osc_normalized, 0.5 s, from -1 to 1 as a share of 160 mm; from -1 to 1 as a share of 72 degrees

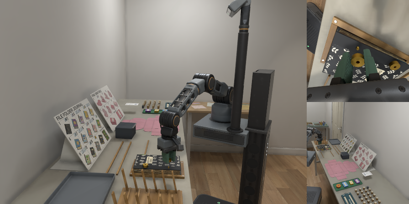R 133 602 83, 0 -1 -100, 42 91 -1, 24. Base. Camera -324 1509 581, 50 -84 -22, -86 -51 1

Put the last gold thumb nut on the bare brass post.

[-0.012, 0.002, -0.072, 0.000, 0.000, 0.000, 0.69, 0.000, 0.000, 0.000]
